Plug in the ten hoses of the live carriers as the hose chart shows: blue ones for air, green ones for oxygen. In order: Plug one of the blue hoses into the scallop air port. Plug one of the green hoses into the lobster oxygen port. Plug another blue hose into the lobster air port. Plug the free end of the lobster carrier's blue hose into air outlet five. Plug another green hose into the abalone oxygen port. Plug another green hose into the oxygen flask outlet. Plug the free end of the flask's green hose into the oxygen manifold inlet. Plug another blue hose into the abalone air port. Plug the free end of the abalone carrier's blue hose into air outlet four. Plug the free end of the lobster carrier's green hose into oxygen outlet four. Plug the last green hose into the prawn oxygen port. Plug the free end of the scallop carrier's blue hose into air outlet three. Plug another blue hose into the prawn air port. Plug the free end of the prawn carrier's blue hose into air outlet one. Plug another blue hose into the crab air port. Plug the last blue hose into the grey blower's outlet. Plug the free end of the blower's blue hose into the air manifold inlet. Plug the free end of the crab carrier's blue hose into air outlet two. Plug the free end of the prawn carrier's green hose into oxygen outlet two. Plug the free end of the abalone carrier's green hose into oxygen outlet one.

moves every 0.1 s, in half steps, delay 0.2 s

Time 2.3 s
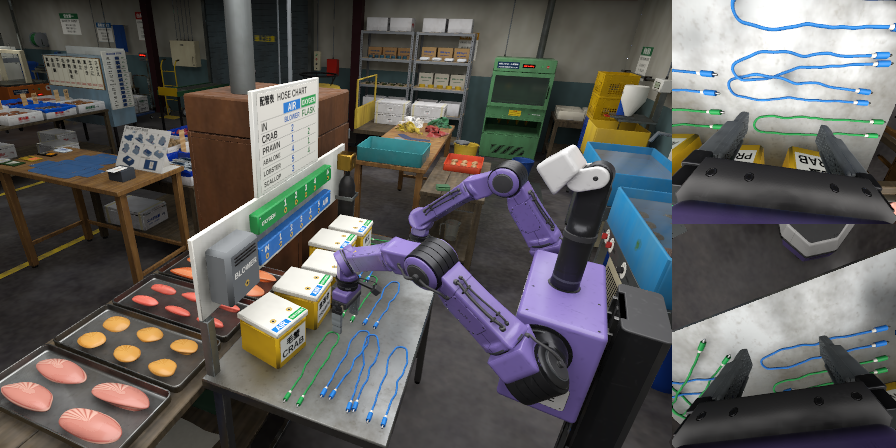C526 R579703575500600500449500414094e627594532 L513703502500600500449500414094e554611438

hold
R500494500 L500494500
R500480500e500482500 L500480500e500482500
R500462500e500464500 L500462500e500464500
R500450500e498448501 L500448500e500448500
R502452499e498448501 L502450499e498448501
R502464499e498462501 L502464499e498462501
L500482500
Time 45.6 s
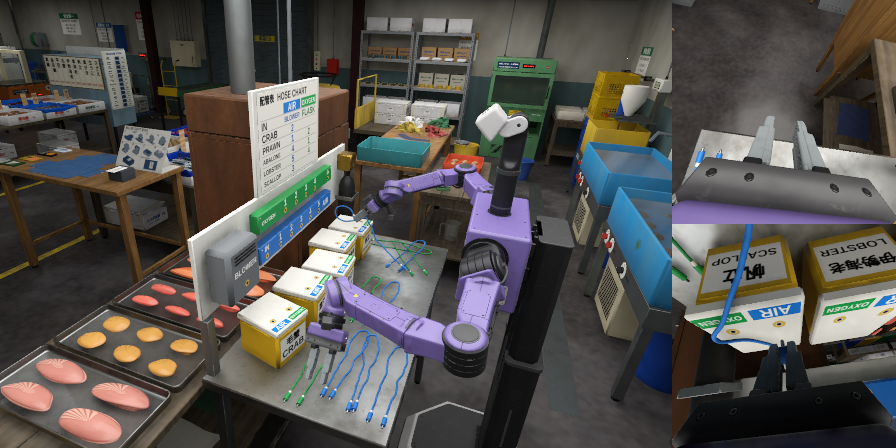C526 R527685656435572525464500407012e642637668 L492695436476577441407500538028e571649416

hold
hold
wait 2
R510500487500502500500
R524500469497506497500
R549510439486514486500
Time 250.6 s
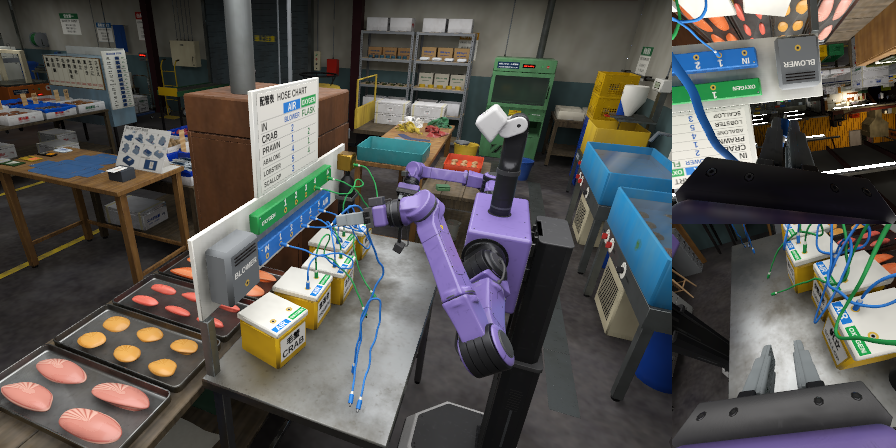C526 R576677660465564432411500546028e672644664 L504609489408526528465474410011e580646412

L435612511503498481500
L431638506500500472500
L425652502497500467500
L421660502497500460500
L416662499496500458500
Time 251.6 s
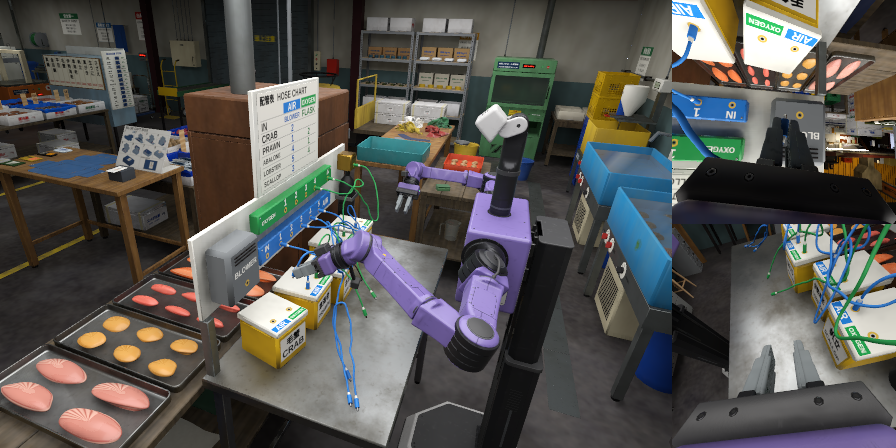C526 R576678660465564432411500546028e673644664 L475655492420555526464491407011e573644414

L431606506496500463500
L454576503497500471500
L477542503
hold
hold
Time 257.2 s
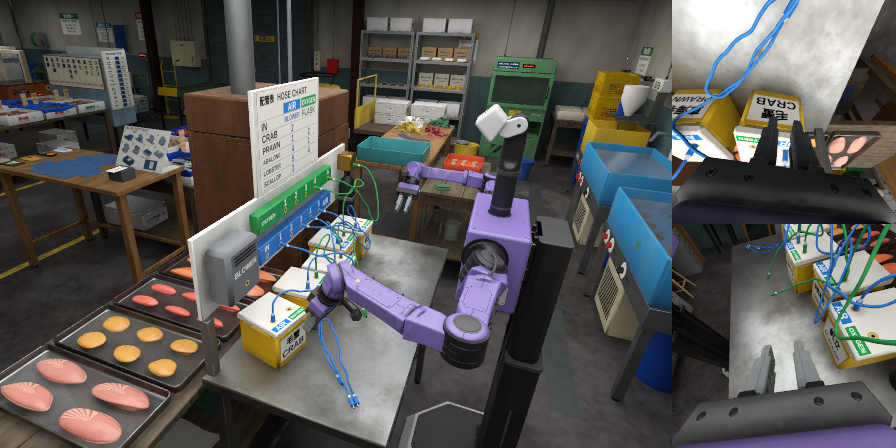C526 R576677660465564432411500546028e672644664 L488693482466592519443495418020e570643416

L576564448456550438500
L563562447456550438500
L548558448455550436500
L536554449454550439500
L522550452454550439500e414498569
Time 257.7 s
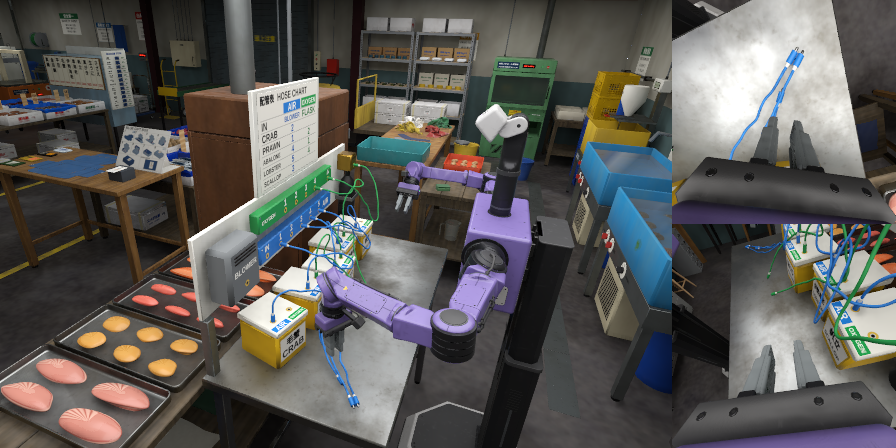C526 R576677660465564432411500546028e672644664 L506706472509599494418503443020e563642419

L512544454455550441500e415508577
L501536461461544447500e427512575
L498524468470536458500e443510562
L497512477480524471500e463506543
L499504487e481502523
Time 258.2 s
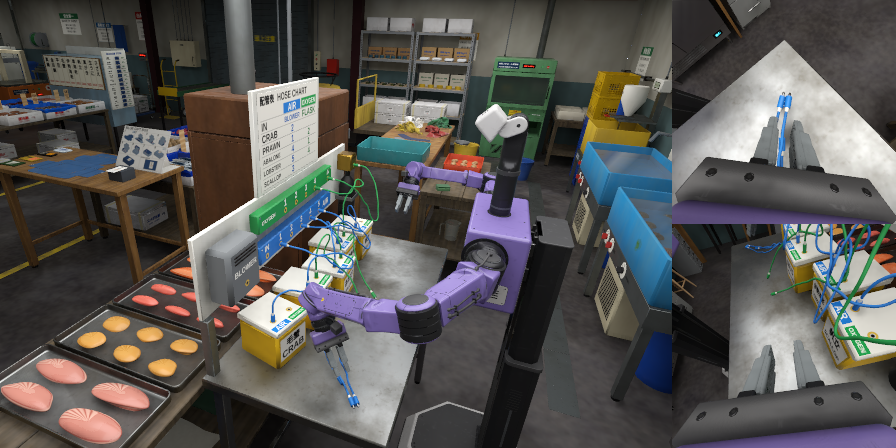C526 R576678660465564432411500546028e672644664 L510716462539582457409527468020e547642432

Le491500510
hold
hold
hold
L505504485
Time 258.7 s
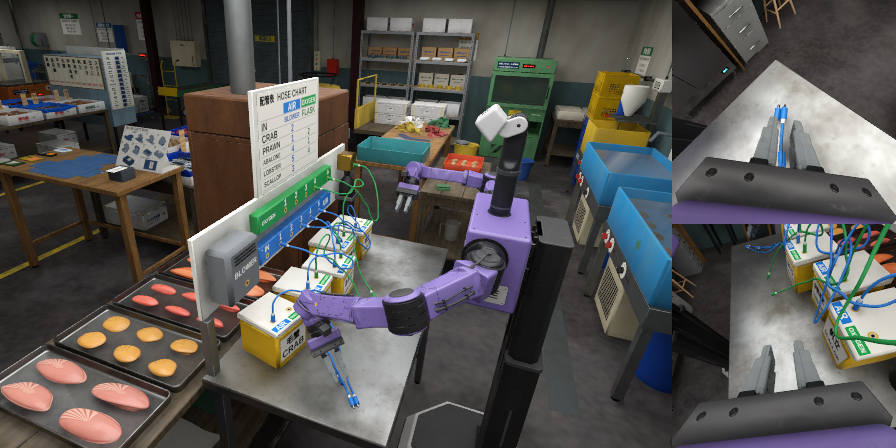C526 R576678660465564432411500546028e672644664 L510717459543572446410536475020e543642438

L510508470
L519520451501496502500
L524532443503494501500
L525542455
L522546474
L517542495500498500500
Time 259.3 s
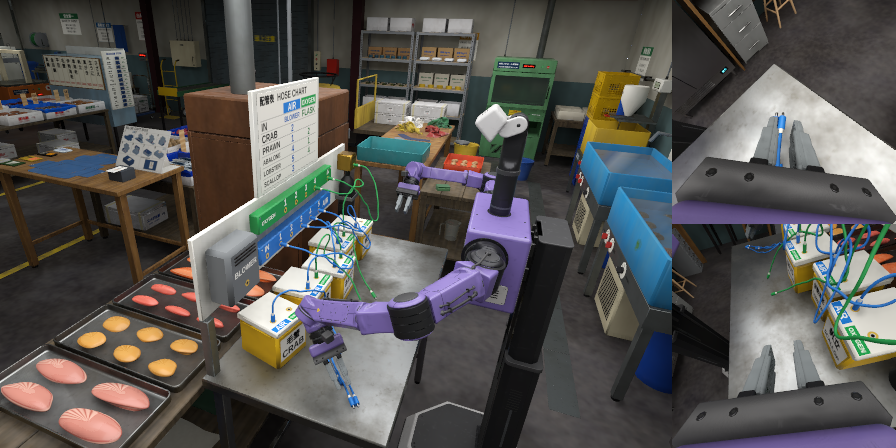C526 R576678660465564432411500546028e672644664 L512720453544573447410535474020e546643434

L513536506
hold
L503512503501500502500
L495506498497498510500
L490504496494496517500
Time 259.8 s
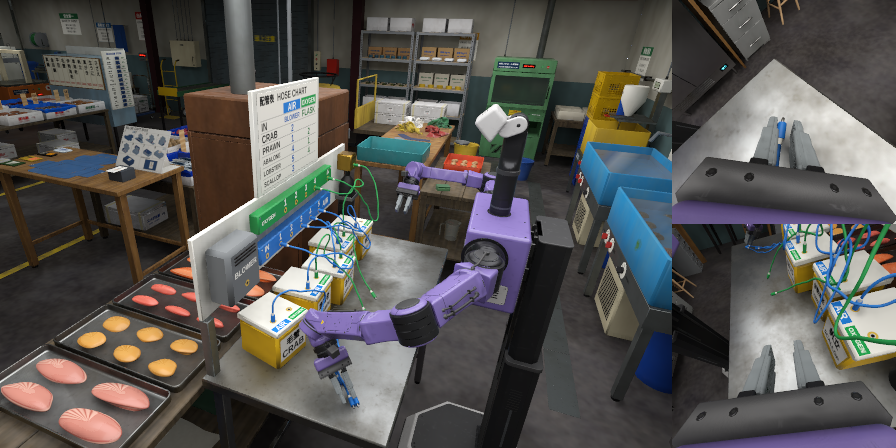C526 R576678660465564432411500546028e672644664 L516727451545573448411535472020e547646433

L486508497487494533500
L486510497484492545500
L488512498483490548500
L491508499485492543500
L496504500490494528500
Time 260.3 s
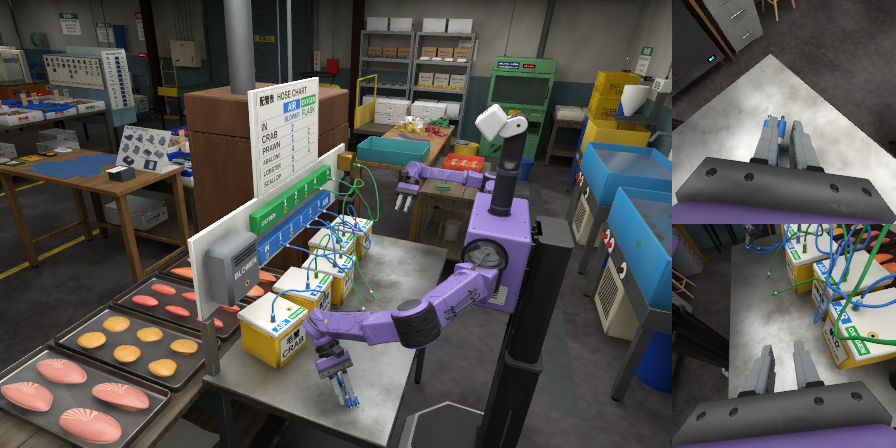C526 R576678660465564432411500546028e672644664 L514729450536576445407521469020e548646431

hold
hold
L500500500499500503480
hold
hold
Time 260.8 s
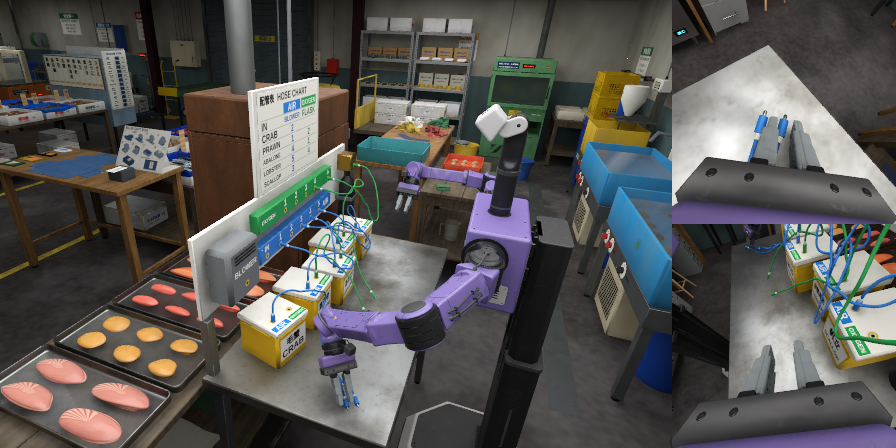C526 R576678660465564432411500546028e672644664 L513730450523577441407500464020e550645430

hold
hold
hold
L500480500
L501456502
L505414513500502500500e520486481
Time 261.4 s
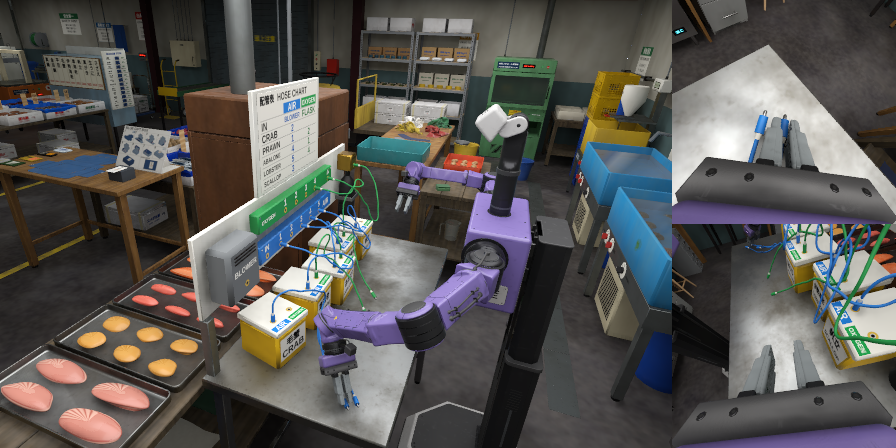C526 R576678660465564432411500546028e672644664 L513730450522577441407499464011e550645430

L512378525501508497500
L515352542502528495500
L515338554503550490500
L513336566504572488500
L513338575505584485500e508436499
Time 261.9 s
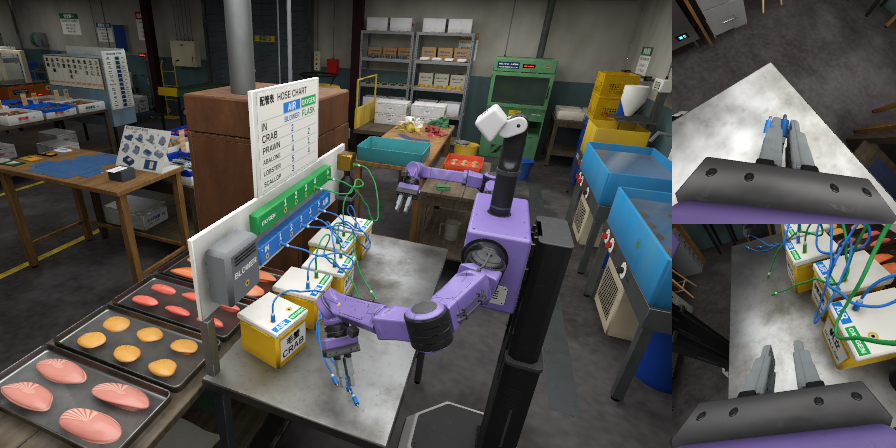C526 R576678660465564432411500546028e672644664 L514714453520578441405500468011e554642426

L511344582505592485500e503426507
L513350585505594485500e505408513
L515354591505594485500e507408517
L516358593507594484500e510412520
L518362598507594484500
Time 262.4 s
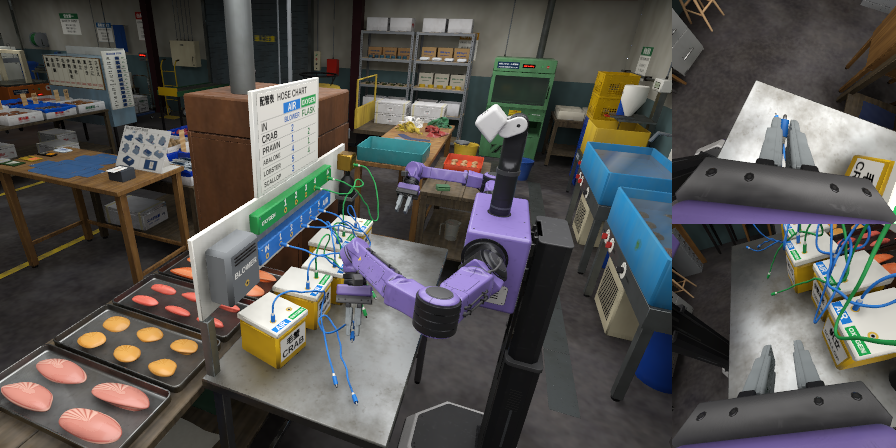C526 R576678660465564432411500546028e672644664 L516682468493580440403508523011e556631425

L521364601507594484500
L524366607507594486500
L526368608507594486500
L529370611509594486500
L534370611509596486500e483466539
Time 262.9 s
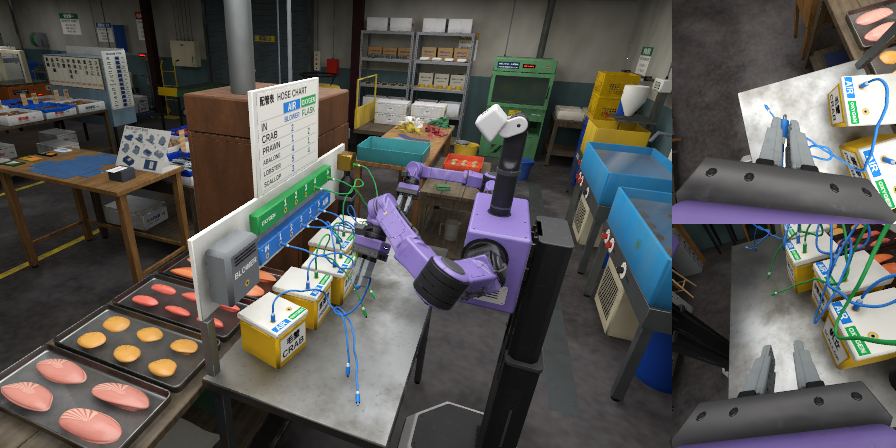C526 R576678660465564432411500546028e672644664 L520655487468584457437514576011e557616430

L539372614509596484500e477468546
L541374613509596486500
L545376611509596486500
L546378609509596486500
L546382604509596486500
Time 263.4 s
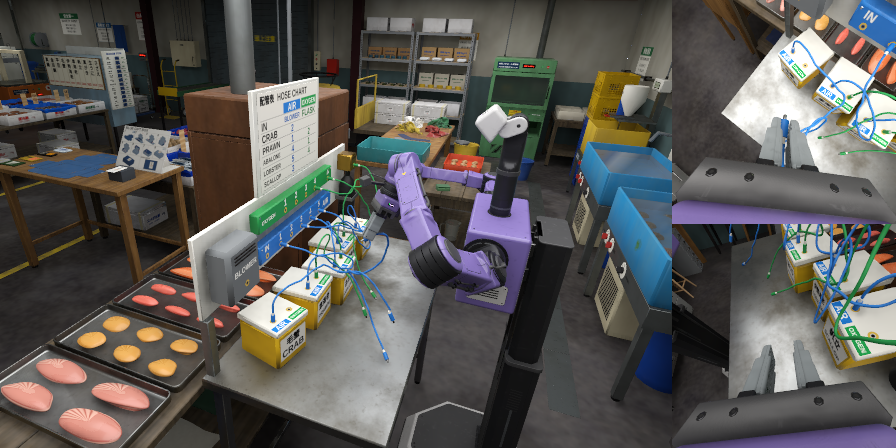C526 R576678660465564432411500546028e672644664 L526629509458590486496513599011e555608438

L547390600509596486500
L539404592509594486500
L527424578507588486500
L490466545505564491500
L452510509504536499500
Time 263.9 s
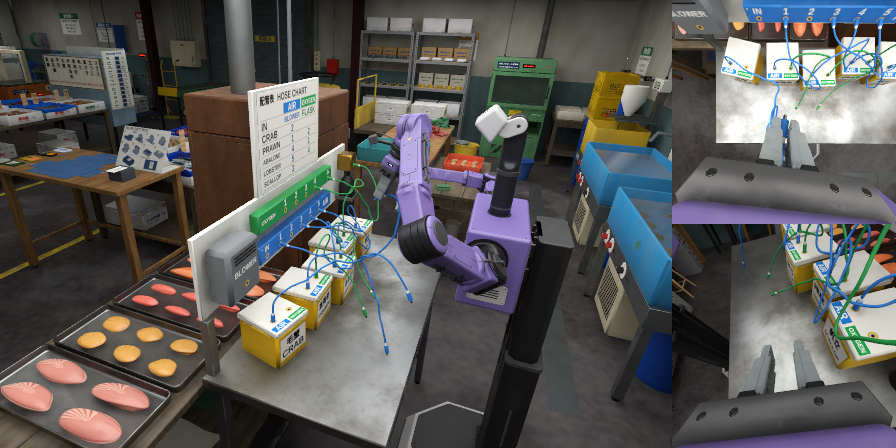C526 R576678660465564432411500546028e672644664 L535607529468593516557506582011e550602450

L417552471501510508500
L398576444499496518500
L387590427497488525500
L381598418496486527500
L379602413495484530500
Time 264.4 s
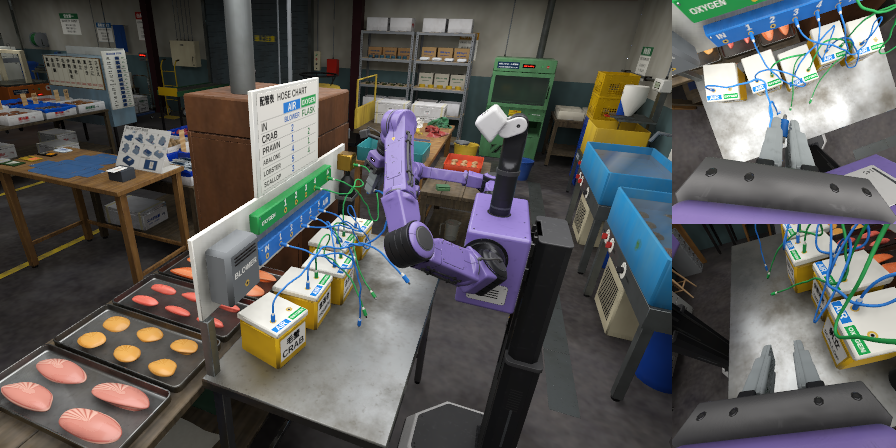C526 R576678660465564432411500546028e672644664 L526608531473593526577504564011e543610452

L375606410494482533500
L377606407494482535500
L376606405494482535500
L376602405494482535500
L376602405493482535500
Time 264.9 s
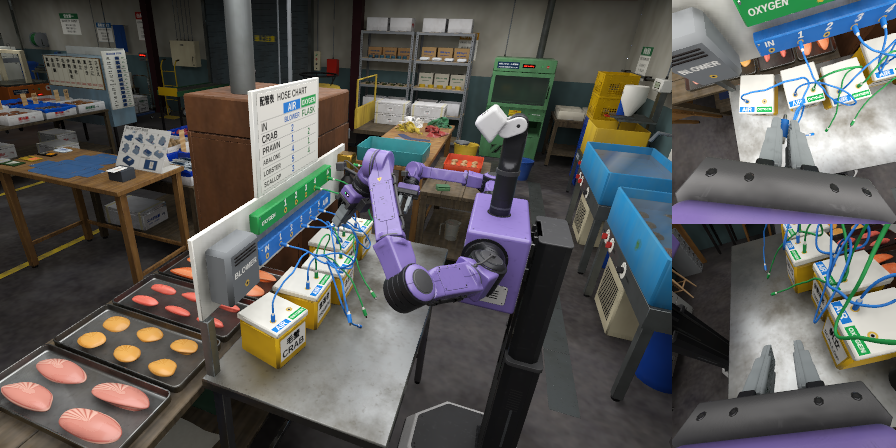C526 R576678660465564432411500546028e672644664 L502628515453586519567521571011e544630438

L375600408493482537500
L374600411494482539500
L373594415495482541500
L378586422494482539500
L399566441494484535500
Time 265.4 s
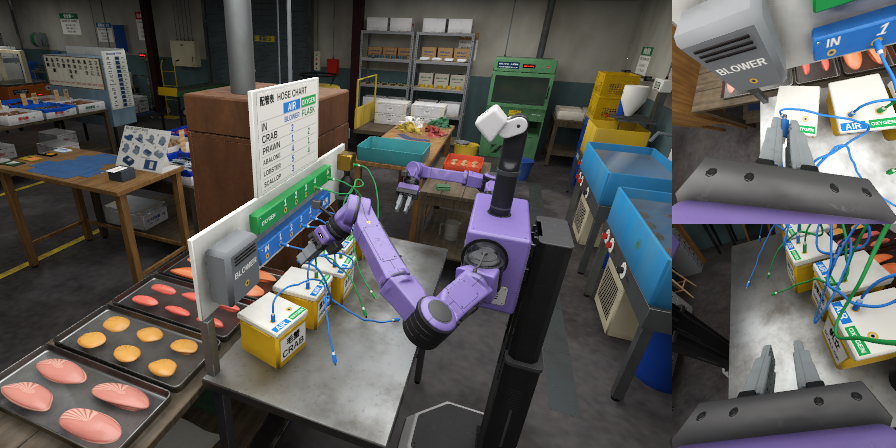C526 R576678660465564432411500546028e672644664 L477648497432573509551538577011e555641425

L425544463496488527500
L455522486499492518500
hold
hold
hold
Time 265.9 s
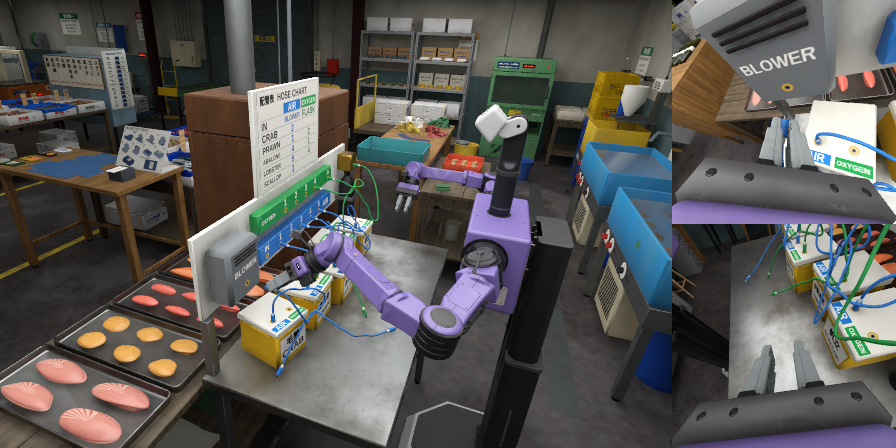C526 R576678660465564432411500546028e672644664 L458661485418557499533550580011e558644423

hold
hold
hold
hold
hold
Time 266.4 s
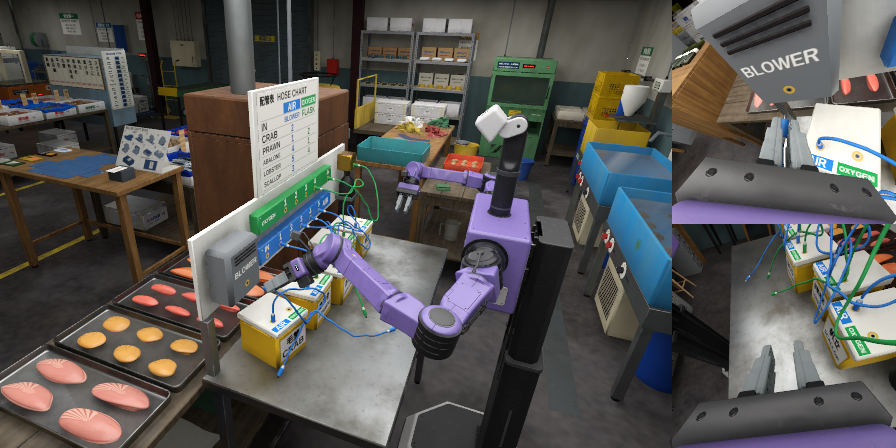C526 R576678660465564432411500546028e672644664 L458661485417556499532550581011e557644423

L485500506
L470500512497500499500
L452500519497498497500
L445500524496498495500
L449498523
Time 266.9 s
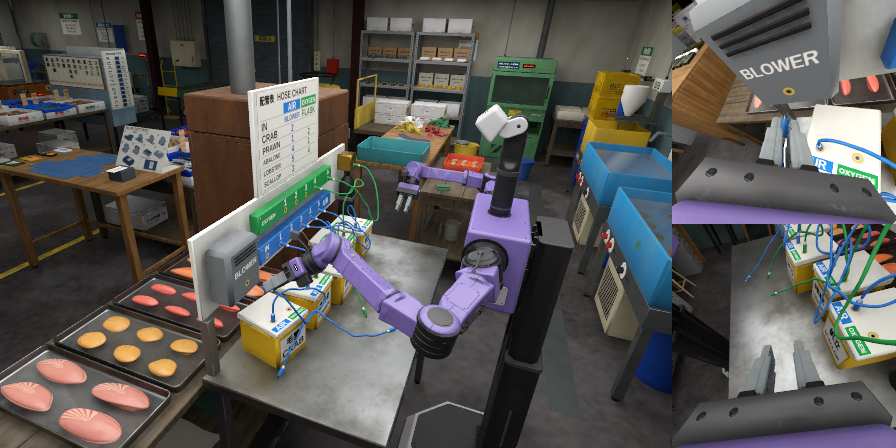C526 R576677660465564432411500546028e672644664 L456661486417556498532550581011e556645424

L461498516
L474500510
L483500505
L488500503
hold
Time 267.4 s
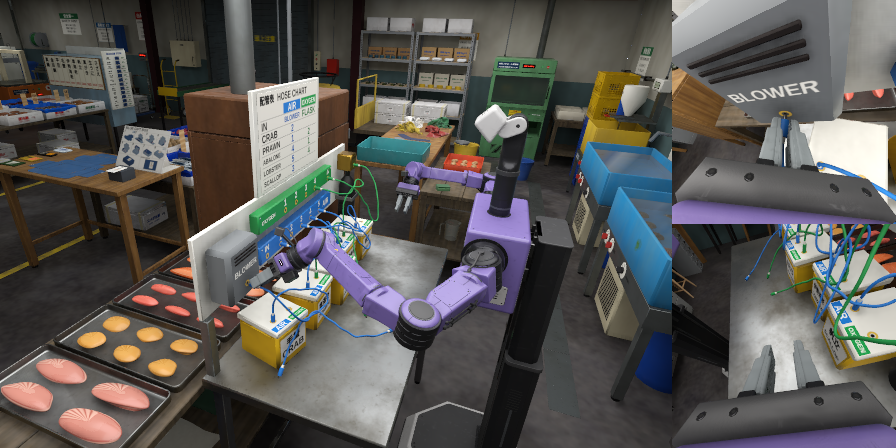C526 R576678660465564432411500546028e672644664 L447662490418558497532550580012e548646432

hold
hold
L488500503
L483502505
L476502505
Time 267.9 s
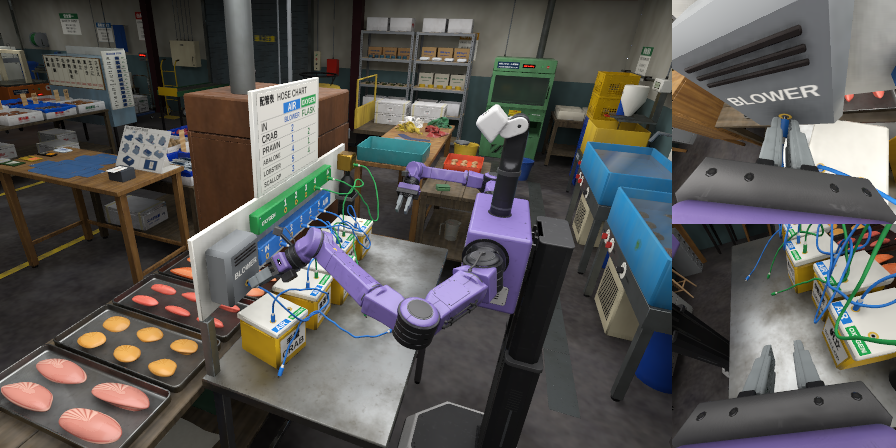C526 R576677660465564432411500546028e672644664 L446662490419558497533550580011e548646432

L474502506
L474504506
L476504505
L487502501
L503500497
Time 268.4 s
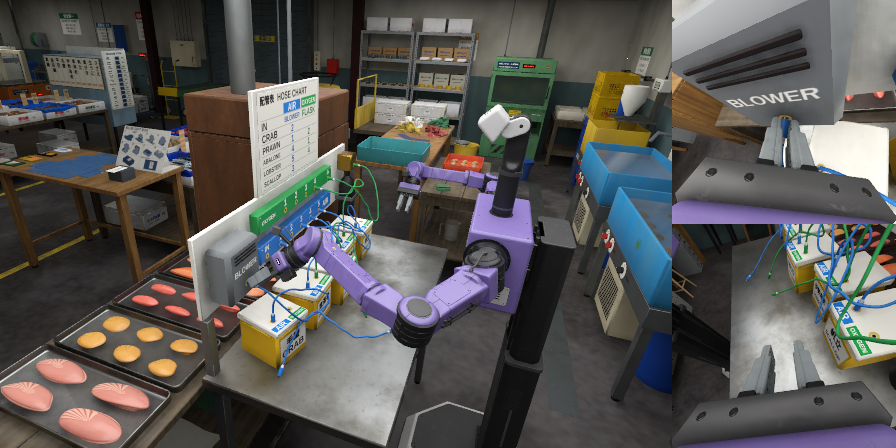C526 R577677659465564432411499546028e672644664 L445661490419559496533550580012e546646434

L505500496
L504500499501500502500
L504500499
R501498497 L504500499
R499500498 L503500497
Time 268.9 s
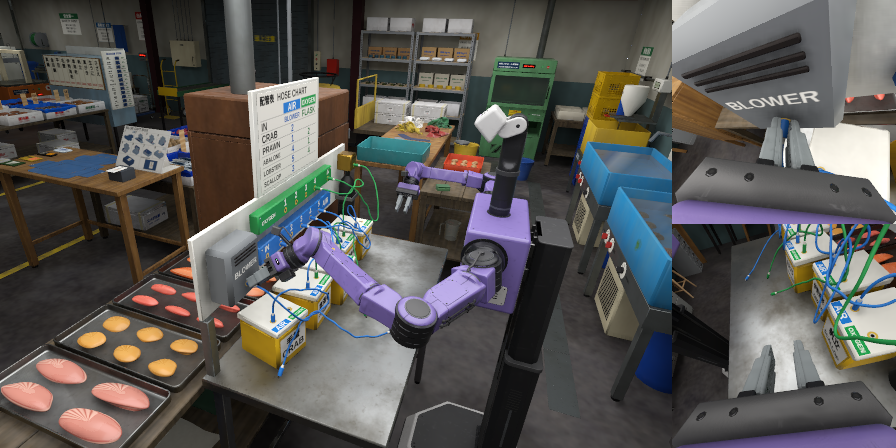C526 R576678660465564432411500546028e672644664 L445661491418558497532551580011e547646433

hold
hold
hold
R502498499 L505500496500500500516
hold
